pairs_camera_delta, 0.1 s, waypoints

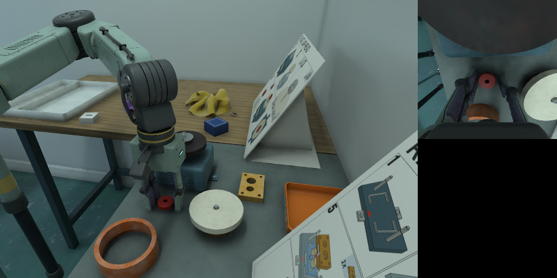R -89 125 519, 1 87 50, 97 11 -22, 44. Base. Camera 1185, -1 -87 -50

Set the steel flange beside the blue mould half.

position x=+0 y=-4 z=-3 rotation rx=-0.2 ry=-0.3 rz=+0.0 | base forward=+0 left=+0 turn_left=+0.0
